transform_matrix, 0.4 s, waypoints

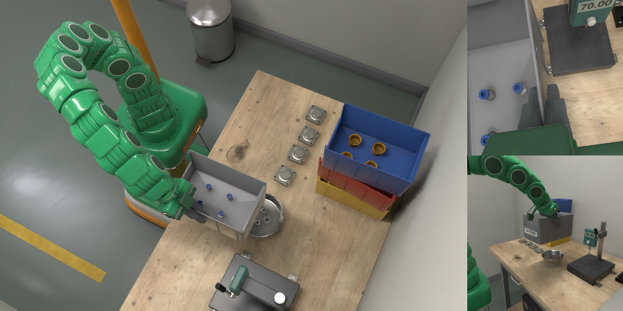R 464 -305 1201, 60 1 -80, 2 -100 0, 7. Camera 786 -539 2417, -24 32 -91, 89 46 -8
matrix: 0.798 0.020 0.603 0.464 0.014 -1.000 0.014 -0.305 0.603 -0.003 -0.798 1.201; gripper: 0.007

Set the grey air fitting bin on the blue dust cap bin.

matrix: 0.789 -0.028 0.614 0.543 -0.032 -0.999 -0.005 -0.250 0.614 -0.016 -0.789 1.308; gripper: 0.000
